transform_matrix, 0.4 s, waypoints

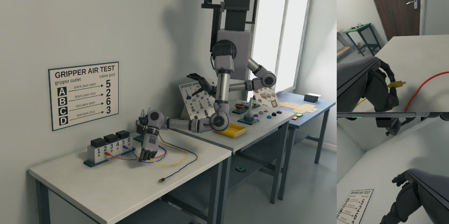R 225 -74 305, 83 54 -17, 27 -11 96, 96, tips 15 -12 123, 26 105 124, 5 106 125, -16 106 122, -40 102 103. L 379 512 41, 32 3 -95, 30 -95 7, 3, tips 15 -32 108, 22 -55 109, 5 -45 63, -12 -43 56, -28 -40 51. Base. Camera -9 1887 746, 18 -94 -30, -98 -20 5
right matrix: -0.498 0.266 0.825 0.225 0.836 -0.106 0.539 -0.074 0.230 0.958 -0.169 0.305; gripper: 0.096; thumb: 0.015 -0.012 0.123; index: 0.026 0.105 0.124; middle: 0.005 0.106 0.125; ring: -0.016 0.106 0.122; little: -0.040 0.102 0.103
left matrix: 0.899 0.301 0.317 0.379 0.307 -0.951 0.031 0.512 0.311 0.069 -0.948 0.041; gripper: 0.003; thumb: 0.015 -0.032 0.108; index: 0.022 -0.055 0.109; middle: 0.005 -0.045 0.063; ring: -0.012 -0.043 0.056; little: -0.028 -0.040 0.051
base: 0.000 0.000 0.000

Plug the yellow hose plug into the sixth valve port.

right matrix: -0.491 0.259 0.832 0.225 0.840 -0.111 0.531 -0.074 0.230 0.960 -0.163 0.305
left matrix: 0.914 -0.196 0.355 0.410 -0.193 -0.980 -0.044 0.411 0.356 -0.028 -0.934 0.051; gripper: 0.000; thumb: 0.017 -0.042 0.104; index: 0.021 -0.046 0.104; ring: -0.012 -0.042 0.055; little: -0.027 -0.040 0.051
